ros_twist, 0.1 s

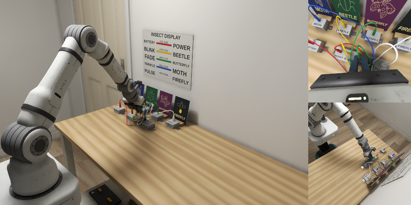R 707 198 898, 52 16 -84, 30 -95 0, 9. Base. Camera -136 -766 1465, 65 66 -37, 71 -71 -1

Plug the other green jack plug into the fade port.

twist: {linear: {x: 0.004, y: 0.000, z: -0.023}, angular: {x: 0.00, y: 0.00, z: 0.00}}
gripper: {position: 0.000}
cmd_vel: {linear: {x: 0.000, y: 0.000}, angular: {z: 0.00}}
